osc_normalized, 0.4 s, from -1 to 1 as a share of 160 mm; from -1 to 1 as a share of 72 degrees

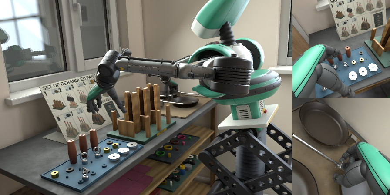R 562 -338 51, -3 -1 -100, 2 -100 1, 20, tips 15 23 125, 15 72 126, 6 43 74, -10 41 67, -21 39 60. L 338 483 233, 0 -42 -91, -100 0 1, 96, tips 15 12 123, 21 -106 124, 4 -106 125, -13 -107 122, -28 -104 102. Base. Camera -275 1145 490, 55 -80 -25, -83 -56 -6

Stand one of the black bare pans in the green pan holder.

[0.000, 0.000, 0.000, 0.000, 0.000, 0.000, 0.83, 0.001, 0.039, 0.000, 0.001, -0.044, 0.001, 0.000, 0.000, 0.000, 0.000, 0.000, 0.000, 0.000, 0.000, 0.000, 0.000, 0.000, 0.000, 0.000, 0.000, 0.000, -1.00, 0.000, 0.000, 0.000, 0.000, 0.000, 0.000, 0.000, 0.000, 0.000, 0.000, 0.000, 0.000, 0.000, 0.000, 0.000, 0.000, 0.000, 0.000]
